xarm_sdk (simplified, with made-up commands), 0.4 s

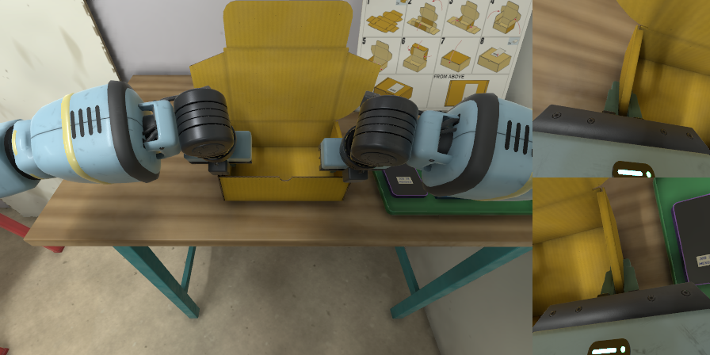R 565 -151 859, 50 0 -86, 0 -100 0, 9. L 583 79 859, 50 0 -86, 0 -100 1, 9. Base. Head 0 50. Camera 210 -2 1250, 64 0 -77, 0 -100 0
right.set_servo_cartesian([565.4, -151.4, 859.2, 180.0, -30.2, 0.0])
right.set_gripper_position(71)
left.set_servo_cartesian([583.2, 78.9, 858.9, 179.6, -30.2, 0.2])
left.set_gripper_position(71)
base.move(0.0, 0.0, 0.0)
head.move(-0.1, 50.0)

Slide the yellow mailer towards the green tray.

right.set_servo_cartesian([565.0, -150.8, 860.3, 180.1, -30.3, 0.1])
right.set_gripper_position(54)
left.set_servo_cartesian([583.1, 81.7, 858.4, 179.8, -30.2, 0.6])
left.set_gripper_position(52)
base.move(2.1, -5.8, 0.0)
